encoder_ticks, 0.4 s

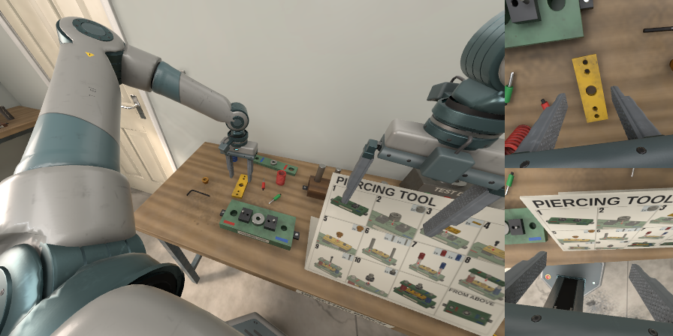R joints 110 28 -78 123 -63 98 -81, 420 -80 1142, 0 0 -100, 0 -100 0, 128. L joints -52 131 35 116 103 -58 65, 529 339 933, 0 0 -100, -22 98 0, 68. Torso joints 687. Base. Head 31 41. Camera 128 45 1419, 64 38 -66, 51 -86 0
3299,2368,1163,3448,1328,3161,1123,128,1457,3544,2444,3374,3219,1386,2787,68,687,0,0,2048,2398,2519

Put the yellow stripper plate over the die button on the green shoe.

3299,2368,1163,3449,1328,3161,1124,128,1454,3542,2439,3357,3226,1388,2807,68,687,0,0,2048,2398,2519
